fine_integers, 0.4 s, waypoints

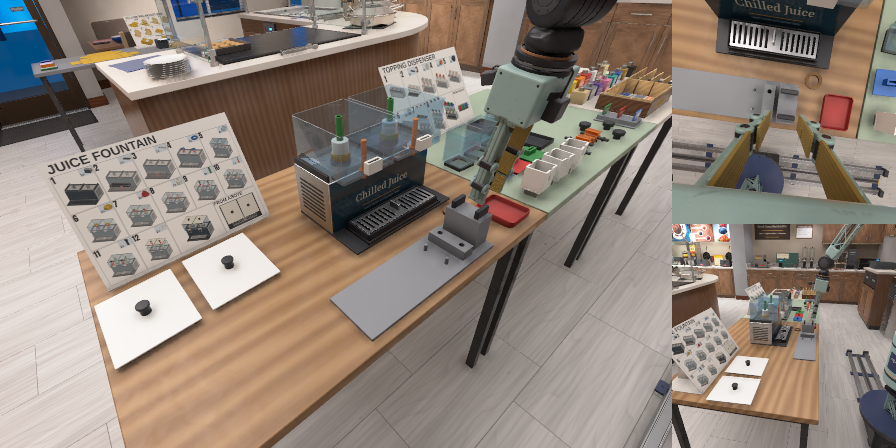R 528 -409 171, 13 -5 -99, -42 -91 -1, 54. Base. Camera 518 269 558, 39 -69 -61, -89 -45 -6
52802,-40907,17093,30371,-6666,2236,5373,0,0,0

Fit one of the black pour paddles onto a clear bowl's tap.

51816,-41024,15740,30302,-6639,2089,5373,-2,0,0
